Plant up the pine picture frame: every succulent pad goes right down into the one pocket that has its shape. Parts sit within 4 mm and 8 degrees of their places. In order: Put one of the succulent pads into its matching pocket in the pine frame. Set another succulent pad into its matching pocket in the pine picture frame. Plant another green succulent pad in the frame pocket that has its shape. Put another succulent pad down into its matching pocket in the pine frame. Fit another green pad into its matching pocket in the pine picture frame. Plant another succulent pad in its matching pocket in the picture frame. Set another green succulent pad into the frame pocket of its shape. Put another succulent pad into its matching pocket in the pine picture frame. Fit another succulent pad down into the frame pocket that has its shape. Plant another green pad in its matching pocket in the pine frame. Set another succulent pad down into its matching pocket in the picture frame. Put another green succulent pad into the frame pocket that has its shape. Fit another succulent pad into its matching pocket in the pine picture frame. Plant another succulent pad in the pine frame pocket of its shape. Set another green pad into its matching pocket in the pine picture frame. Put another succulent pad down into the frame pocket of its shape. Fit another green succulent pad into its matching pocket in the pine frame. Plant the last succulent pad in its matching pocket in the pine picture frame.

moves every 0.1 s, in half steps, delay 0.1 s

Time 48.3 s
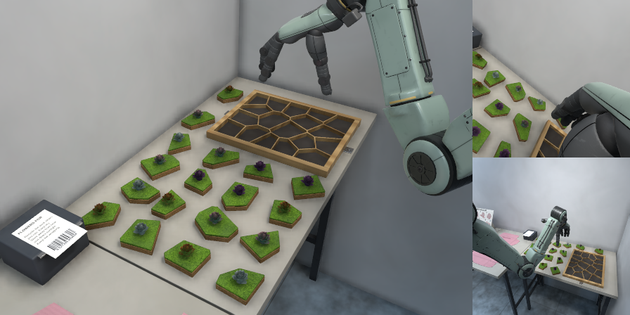C536 R533601457500600500411500546115t519487648i527625649m505626650r484626645e589607396

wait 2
Ri501500500m501500500r500488501
Ri502500500m502500500r500451492
Ri503500500m502500500r502431465
Rm502500500r503443438
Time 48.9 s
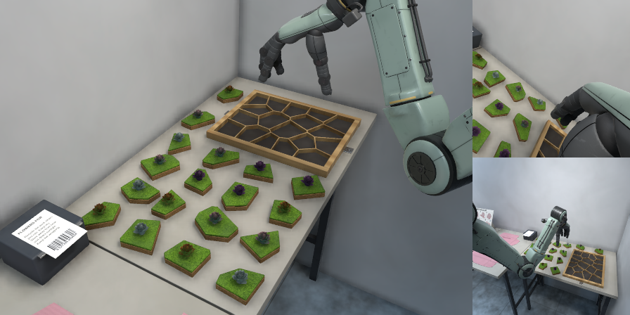C536 R533601457500600500411500546115t519487648i529625649m507626650r483573633e589607396

Rr504475447
hold
Rr500500492
Ri500499500
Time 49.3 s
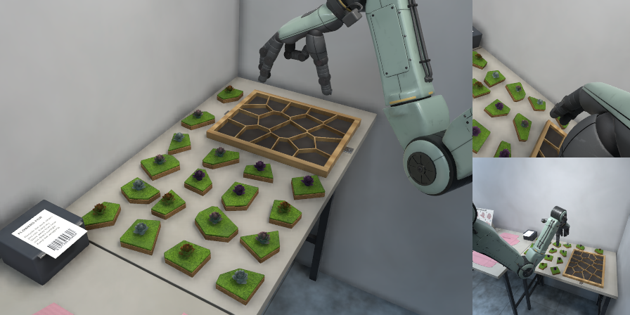C536 R533601457500600500411500546115t519487647i530625649m508626650r487548580e589607396

R499502498t500504501i500494501m500496500
R495506494500502500500t500507501i500491501m500493500
R483514480500510500500t500509501i500489500m500490500
R466524461500518500500t500510500i500490500m500490500
R450530444500524500500t500510500i500490500m500490500
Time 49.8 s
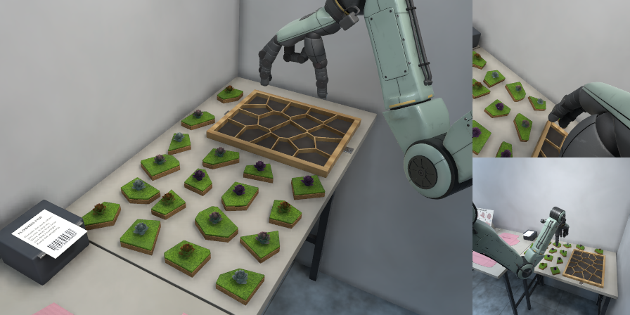C536 R529605452500600500415500552096t520498649i530611650m508615650r487548580e588610390

R437534429500530500500t500510500i500490500m500490500
R431538421500534500500t500510500i500490500m500489500
R431540421502536501500t500511500i500490500m500489500
R433540424502534501500t500511500i500490500m500489500
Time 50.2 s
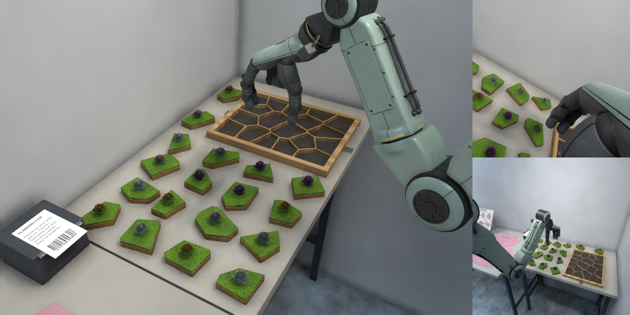C536 R516612438500600500428500570073t520509649i530599650m508603650r487548580e586614376

R433542424500534500500t500510500i500489500m500489500
R431546421500534500500t500510500i500495500m500489500
R430546419499536502500t500509500i500495500m500495500
R425548415499538502500t500502500m500496500
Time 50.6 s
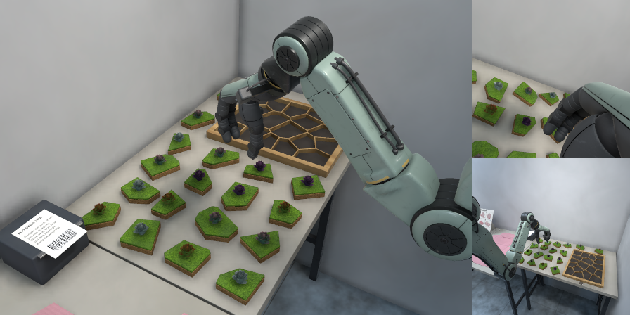C536 R501622421501600500449500586047t520522649i530589650m508589650r487548580e582615365

R422548412500540500500t500503500
R420546410500540500500t500505499i500497499m500496499r500500499
R422542410499540502500t500501500i500499500m500499500r500501500
R436536427499534502500t500501500
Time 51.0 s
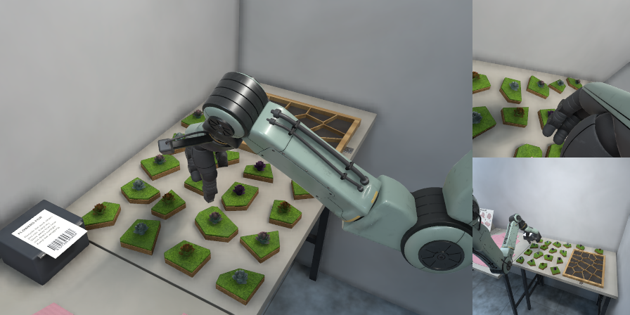C536 R484632401501600500478500598038t520527648i530585650m508585649r487548579e569611358

R451528446498524501500t500499500
R472518469498514501500
R487510486r500499500
R497506495500502500500
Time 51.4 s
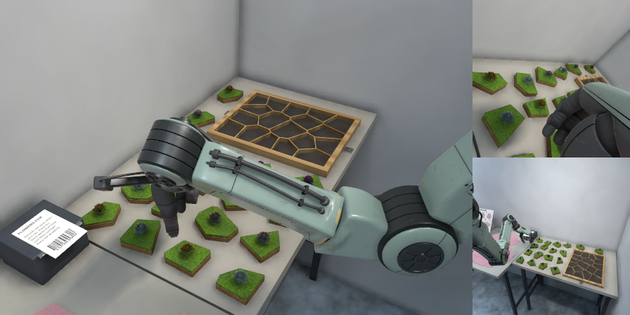C536 R474638391500600500494500600040t520526648i530585650m508585650r487549580e562607355

hold
hold
hold
R504502501
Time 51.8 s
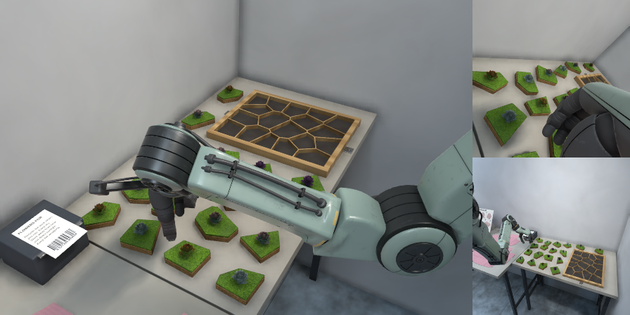C536 R474638390500600500495500600040t520526648i530585650m508585650r487548580e562607355

R508508502500498500500
R513516504500496500500
R517522505500496500500
R518526503500496500500
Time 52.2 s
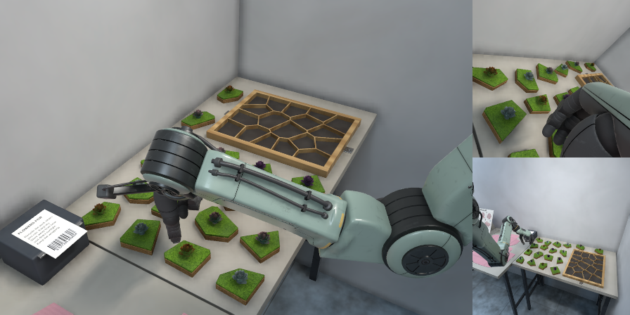C536 R477642391500600500492500600040t520526648i530585650m508585650r487548580e566609355

R518526503500494500500
R514524502
R510524503
R504528501
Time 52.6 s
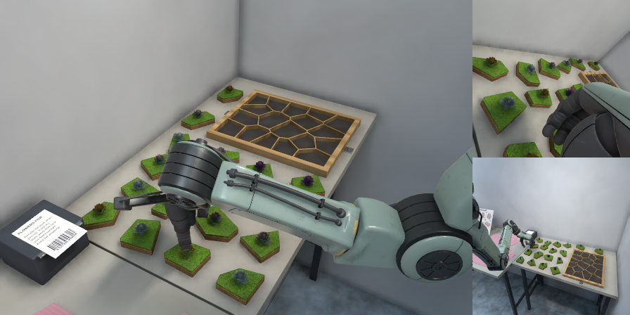C536 R480647392500600500490500600040t520526648i530585650m508585650r487548580e570611355

R500532500
R500532500
R500530500
R500524500
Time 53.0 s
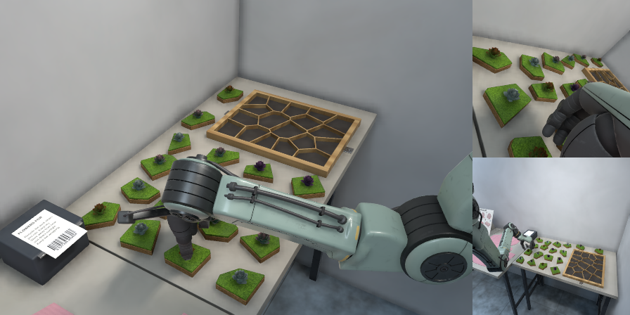C536 R480654392500600500490500600040t520526648i530585650m508585650r487548580e572612355

R500518500
R500508500
hold
hold
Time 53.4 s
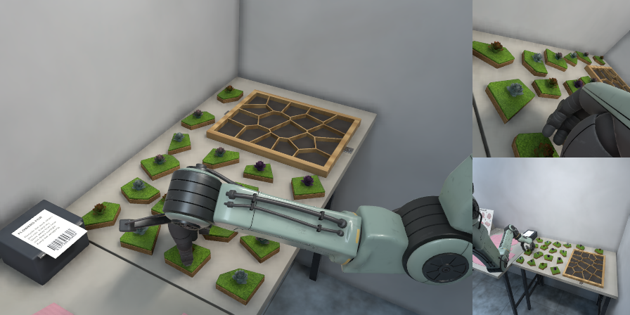C536 R480656392500600500490500600040t520526648i530585650m508585650r487548580e572612355

R501502498
R501506498
R501508498
R500508500
R500508500
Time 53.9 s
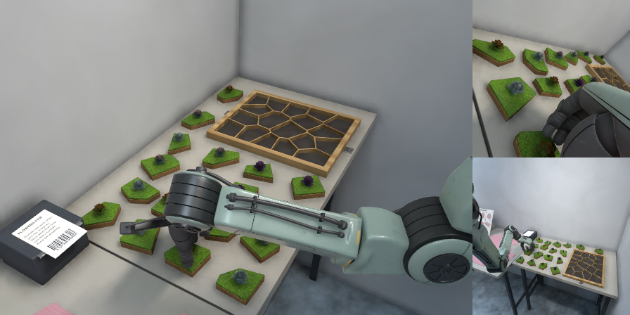C536 R480658391500600501490500600040t520526648i530585650m508585650r487548580e572612355

R500510500
R500500500i501501500
hold
hold
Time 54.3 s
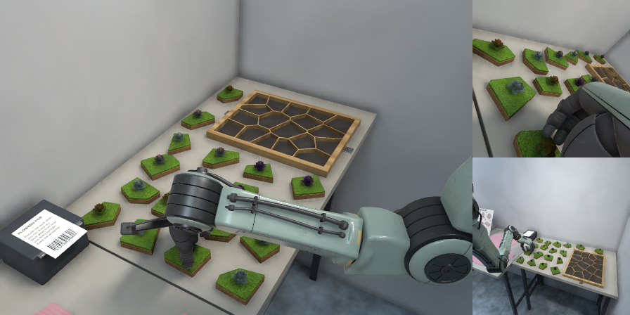C536 R480658391500600500490500600040t519526648i531585650m508585650r487548580e572612355

hold
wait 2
Ri500499500m500499500
Rt500504500i500495500m500495500
hold
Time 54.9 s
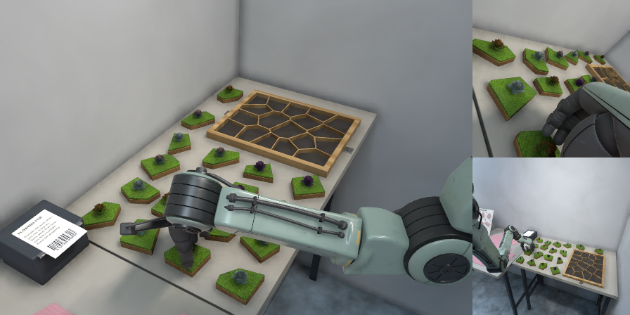C536 R480658391500600500490500600039t520526648i531585650m508585650r487548580e572612355

Rt500504500i500494500m500495500
Rt500503500i500494500m500495500
Rt500503500i500494500m500495500
Rt500504500i499499500m500495500
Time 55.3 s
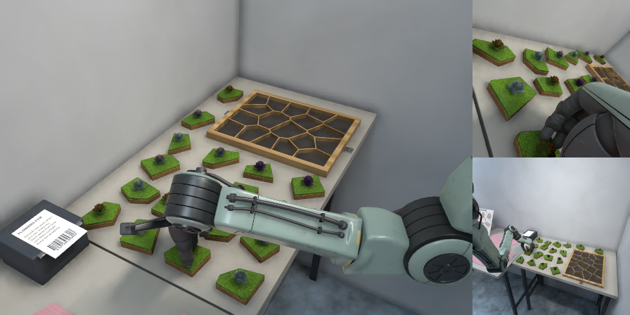C536 R480658391500600500490500600028t520531648i531578650m508578650r487548580e572612355

Rt500499500m500495500
Rt500502499i499497499m500499499
Rt500506499i500494499m500498499r500501497
Rt500506499i500496499m500500499r500500496
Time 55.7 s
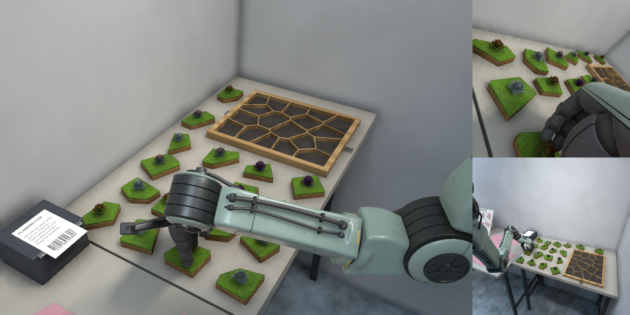C536 R480658391500600500490500600026t520531648i531576650m508575650r487549578e572612355

R500494500m500499499
R502484501r500500497
R502468501r500501497
R501456502
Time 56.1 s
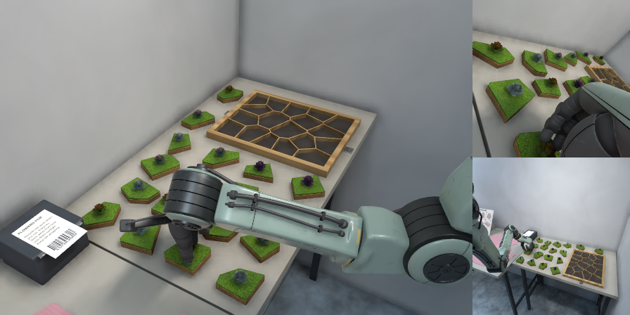C536 R480654391500600500490500600026t519531648i531576650m508576649r487549574e572612355

R505450512
R514452525t501505499r500501499
R528462548498504499500r500501498
R542474571498506499500t501506499i499496499m500498499
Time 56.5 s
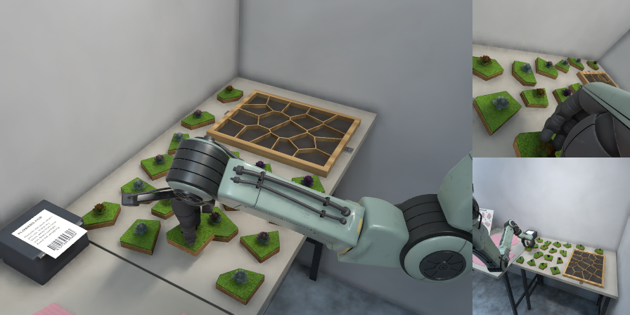C536 R484644397500600500491500600026t519531648i531576650m508576649r487550572e572612357

R553486590500508500500r500501498
R561496603502510501500
R564500608500510500500r500500498
R563500610500510500500
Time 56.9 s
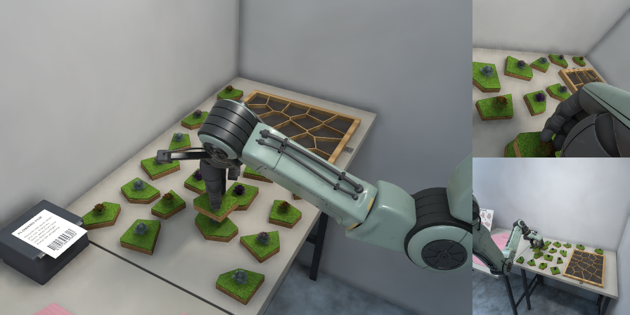C536 R496642419500600499498501600025t520531648i531576650m508575649r487551570e578614363

R565500611502510499500
R565500611502510499500
R565500611502510499500
R565500611502510501500
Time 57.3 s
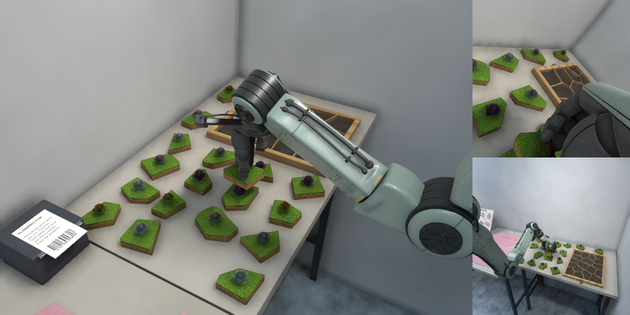C536 R511642444500600499505501600025t520531648i531576650m508575649r487550569e582614371

R565500611502510501500
R563500610502510499500
R563498612502510499500
R563500612502510501500
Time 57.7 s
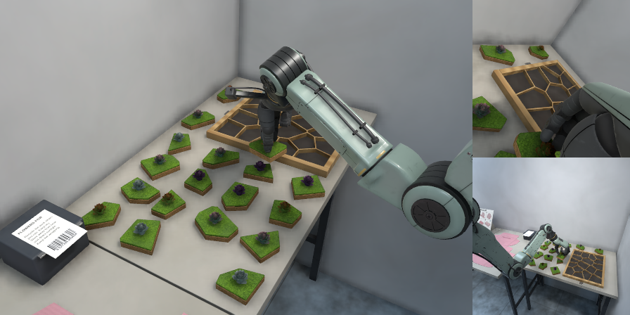C536 R526642468500600499513501599025t520531648i531576650m508575649r487550569e584612380

R563500610502510501500
R565500611502510499500
R565498613502510499500
R562498610502510501500
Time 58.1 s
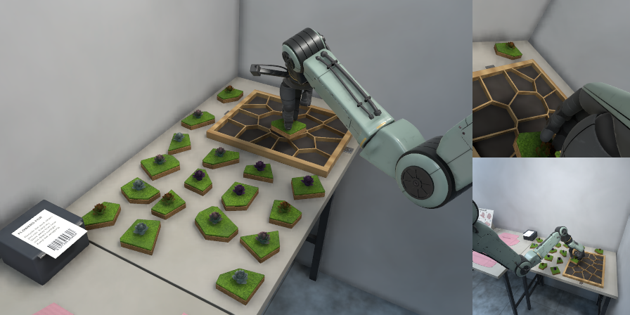C536 R542643496500600499521501598025t520531648i531576650m508575649r487550569e584607394

R556498600502508501500
R549500587502508499500
R535504565502506499500
R522512540502504501500
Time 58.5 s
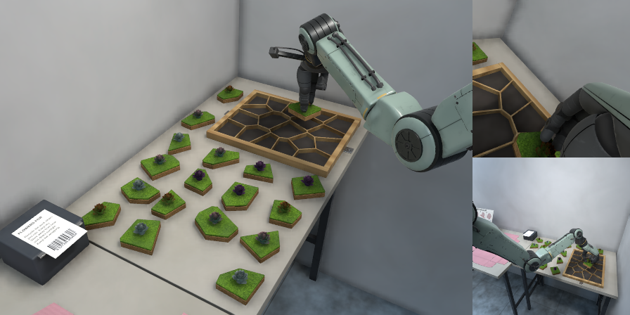C536 R552643512500600499526501597025t520531648i531576650m508575649r487550569e585600406

R509522519
R502530507
R498526501
R498520499
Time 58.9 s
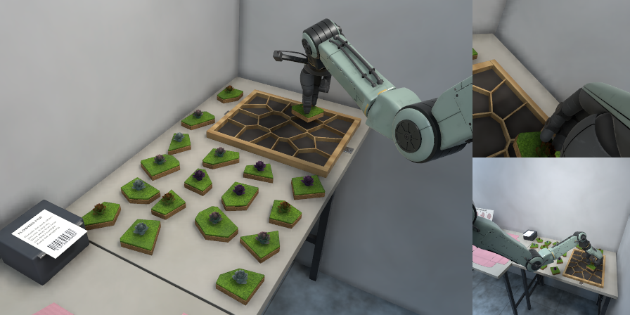C536 R553649515500600499527501596025t520531648i531576650m508575649r487550569e586600408

R498512499
hold
hold
hold
R502502499500502500500t502507499m500499500
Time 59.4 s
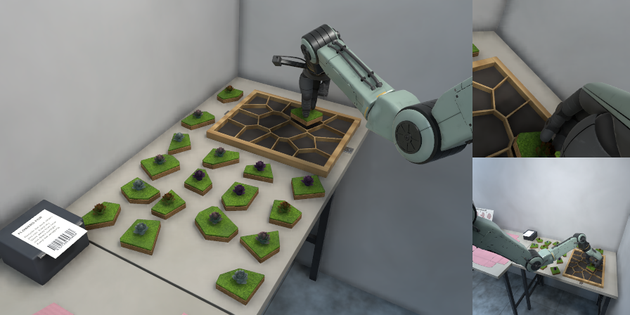C536 R553650515500600500527500596025t520531648i531576650m508575649r487550569e586600407

R506504500500504500500
R506506500500504500500
R502508501t501505499
R500510500t501504499r500500501
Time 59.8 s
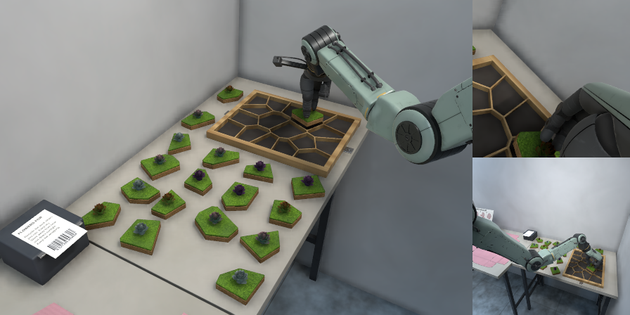C536 R554652515500600500529500596025t520532649i531576650m508576650r487550569e586600407

R498510499r500500502
R500512500m500499500
R500510500t500505499
R500510500
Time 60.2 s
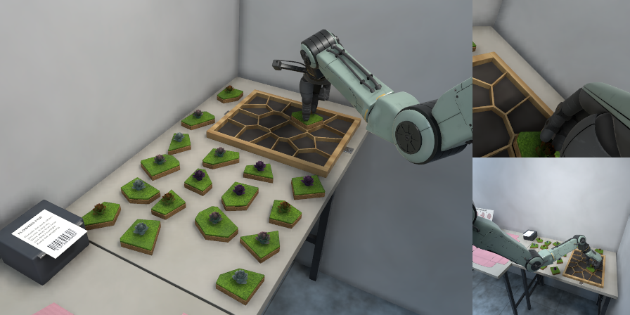C536 R554654515500600500529500596026t520531648i531576650m508576650r487550571e586600407

R500510500
R501510498
hold
hold
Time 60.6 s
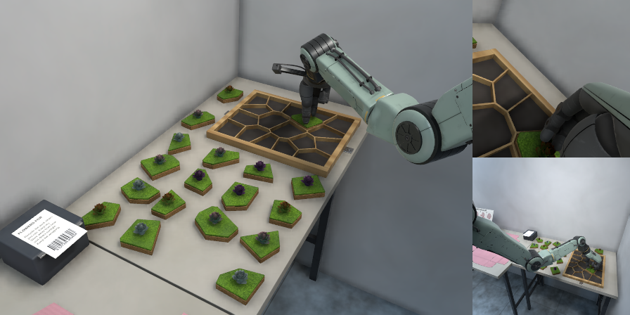C536 R554656515500600500529500596026t520531648i531576650m508576650r487550571e586600407

Rt501503500i500498500
Rt500501500i500499500m500499500
Rt500499500i500501500m500501500
hold
Rt500499500i500501500m500502500
Rt500499500i500502500
Rt500496500i500505500m500504500
Rt500494500i500510500m500508500r500499503
Rt500494500i500510500r500498506
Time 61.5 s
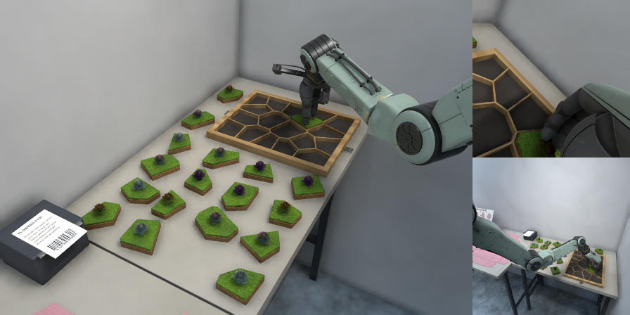C536 R554656515500600500529500596039t520525649i531584650m508583650r487550573e586600407

Ri500508500r500499506
R499498502t499500500m500502500r500499504
R499488502t500502500r500500503
R500476500t500503500i500498500
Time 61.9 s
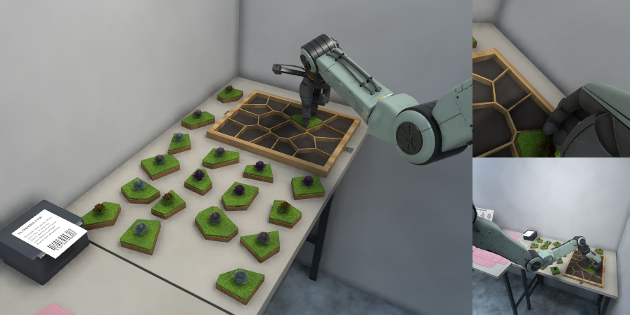C536 R554655515500600500529500596044t519524649i531590650m508586650r487548579e586600407

R499462498i500496500
R498458493500498500500
R494464484500490500500
R489476466500482500500
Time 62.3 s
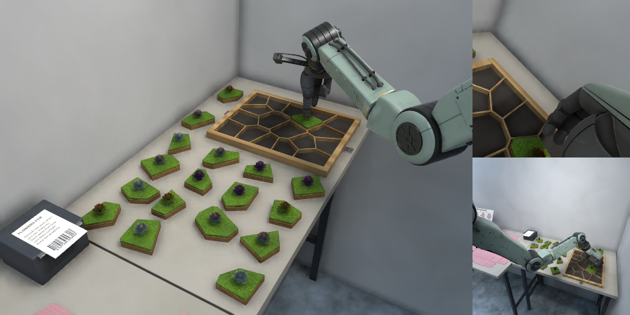C536 R553646512500600500524500597041t520526649i531586650m508586650r487549580e586601406

R481488438500468500500
R473496413500454500500
R468500395500444500500
R463502383498438499500
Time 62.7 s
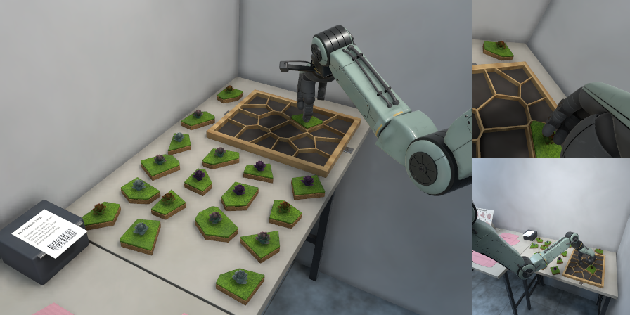C536 R547645496500600501494499600040t520526649i531586650m508586650r487549580e592610391

R461502378498436499500
R463502379498434499500
R461502376498434501500
R461502376498434501500
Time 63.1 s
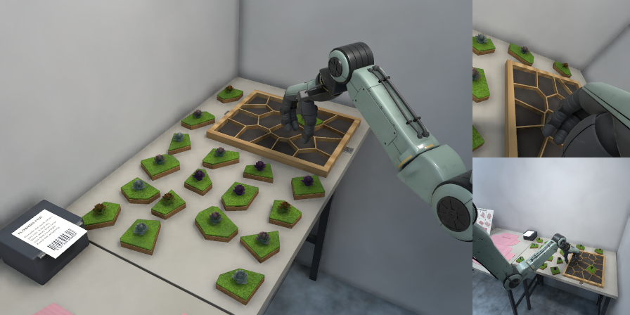C536 R539645469500600501447499585040t520526649i531586650m508586650r487549580e599617375

R461500378498434501500
R461500378498434501500
R461502378496434499500
R461502378496434499500
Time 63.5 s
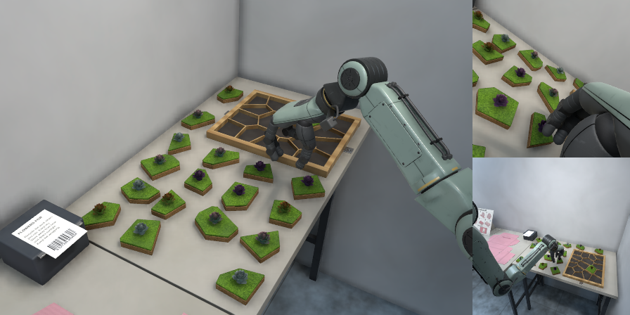C536 R531645442501600501413500549040t520526649i531586650m508586650r487549580e604619364

R461502378496434501500
R463502379496436501500
R463504383498438501500
R467510392498442501500
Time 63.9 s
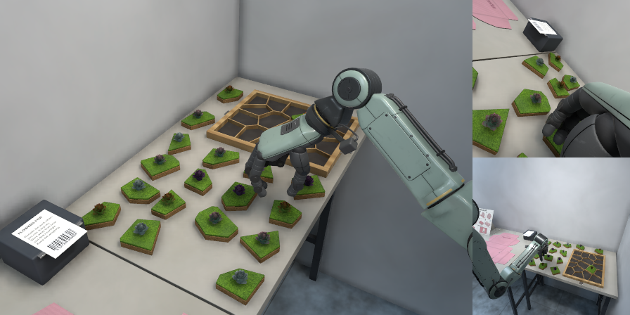C536 R522645415500600502400500502040t520526649i531586650m508586650r487549580e606620359

R473514415496454501500
R479514437496466501500
R487512465498480499500
R494510484498492499500
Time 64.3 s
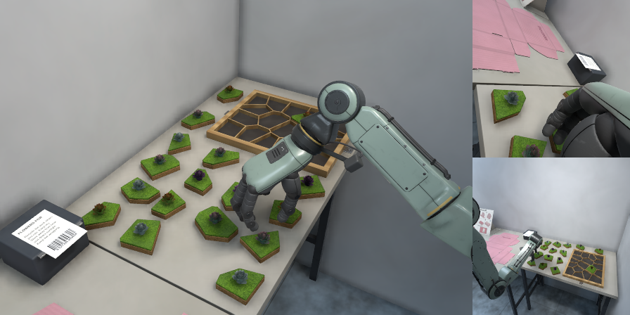C536 R518648401500600501403501475040t520526649i531586650m508586650r487549580e605620358

hold
hold
R498510501
R496520501
